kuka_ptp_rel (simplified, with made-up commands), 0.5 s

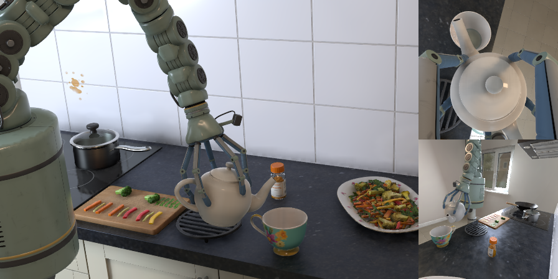R joints 59 18 6 25 115 -10 45, 141 -492 170, -23 -28 -93, -58 81 -10, 132, tips 0 -69 192, 67 -22 192, 43 59 192, -45 61 192, -69 -22 192. Torso joints 426. Camera -1374 -780 918, 91 19 -37, 17 -98 -8

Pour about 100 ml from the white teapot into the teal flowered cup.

PTP_REL {A1 -3.59, A2 0.87, A3 6.45, A4 -2.50, A5 4.59, A6 -2.94, A7 -14.47}
GRIP(117.4)
